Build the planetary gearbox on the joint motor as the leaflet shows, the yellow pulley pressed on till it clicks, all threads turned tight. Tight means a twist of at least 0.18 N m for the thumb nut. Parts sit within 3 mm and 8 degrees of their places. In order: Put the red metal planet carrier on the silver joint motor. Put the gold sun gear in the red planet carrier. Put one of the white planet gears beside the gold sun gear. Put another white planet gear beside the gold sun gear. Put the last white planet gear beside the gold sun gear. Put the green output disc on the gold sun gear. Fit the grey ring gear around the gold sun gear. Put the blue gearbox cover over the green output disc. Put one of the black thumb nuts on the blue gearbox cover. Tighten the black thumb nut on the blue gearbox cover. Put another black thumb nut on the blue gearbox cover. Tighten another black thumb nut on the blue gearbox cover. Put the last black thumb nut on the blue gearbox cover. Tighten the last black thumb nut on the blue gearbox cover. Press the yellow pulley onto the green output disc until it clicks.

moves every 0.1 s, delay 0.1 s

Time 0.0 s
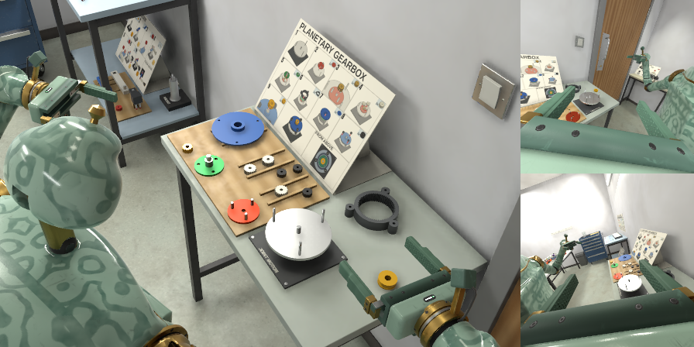C543 R544674385457507590590505543110e535732319 L420683483594507466466500406110e337729459

hold
R499497499e499496495 L499497499
R499492499e498487485 L499492499e498491499
R499485498e497477478 L499485498e496483499
R499478498e497471478 L499478498e496477499
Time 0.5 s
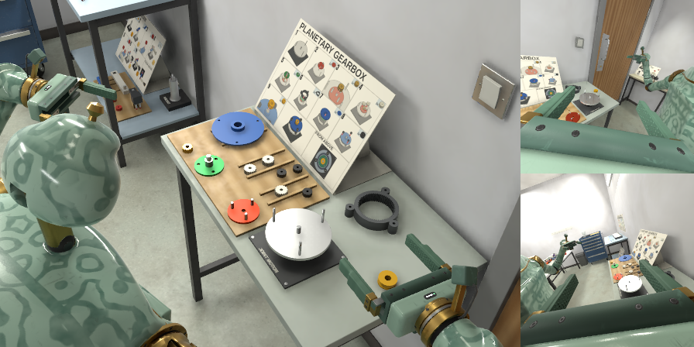C543 R544672385456507590590505543110e535730316 L420681483594507466466500406110e336728459

R499473499e498466480 L499473499e496472500
R499472499e498466483 L499472500e495471500
R500474499e498468486 L499474500501500499500e496472500
R500477499e497471489 L500477500e496475499
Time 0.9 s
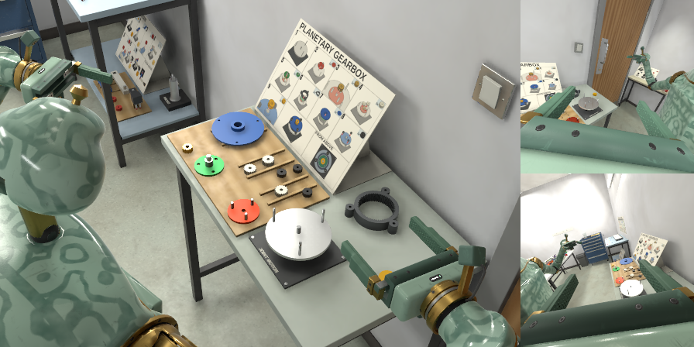C543 R544660385456507590590505543110e535716308 L419669483594507466466500406110e335717459

R500479500e497473490 L500479500500500500500e497476499
R500480500e497474491 L500479500e497476499
R500480500e497474491 L500480500e497476498
R500479500e497473491 L500479500e497476498
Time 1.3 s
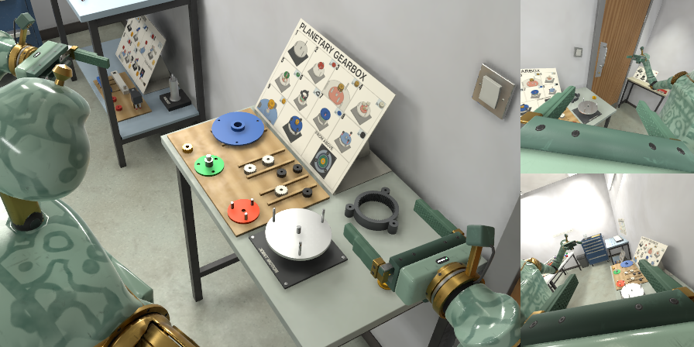C543 R544651385456507590590505543110e534704303 L419660483594506466466500406110e333706459

R500479500e497473491 L500479500e497476498
R501479500e498471491 L500478500e497475499
R501479500e498471490 L500480500e496475499
R501483501e497474490 L500483500e496478498
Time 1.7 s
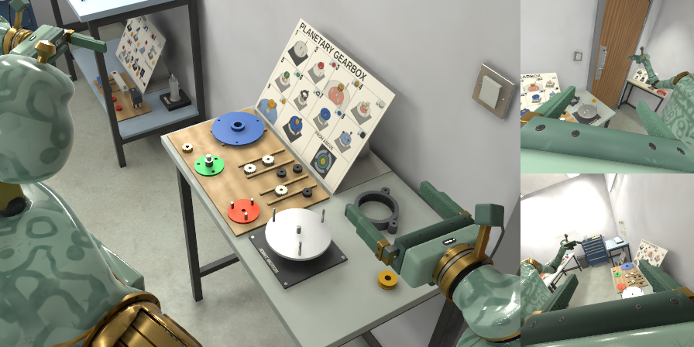C543 R544642385456507590590505543110e533692300 L420652483594506466466500406110e332696459

R501489501e495479491 L500489501e497482496
Re496489493 L501496501
R500500500 L501500500499500501500
L500500500
